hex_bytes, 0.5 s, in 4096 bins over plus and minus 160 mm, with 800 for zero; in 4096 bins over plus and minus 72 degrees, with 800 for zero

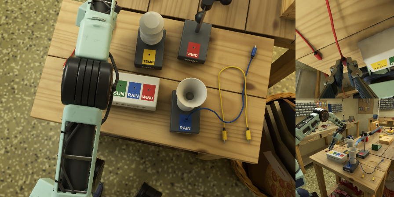R -187 959 320, -29 77 -56, 90 3 -43, 12. Base. Camera 1025, 0 98 21, 100 0 0

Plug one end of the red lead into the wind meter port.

559B8A4B595194A5BCFFF800800800
